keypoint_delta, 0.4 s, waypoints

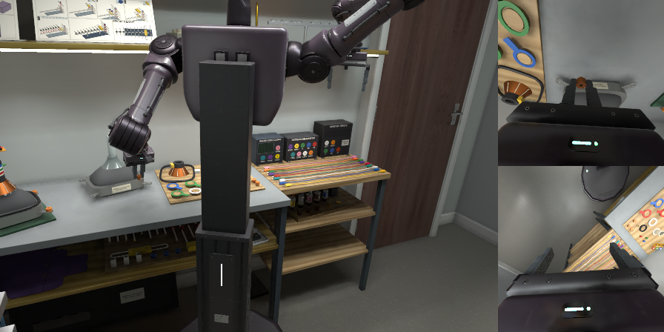R 359 156 1245, 0 100 0, -95 0 32, 110. L -440 547 1287, -19 94 29, -83 1 -56, 18. Base. Camera 661, 1 36 93, 100 -3 0

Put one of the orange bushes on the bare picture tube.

R499500500 L361489462509501502475501485 B500500500
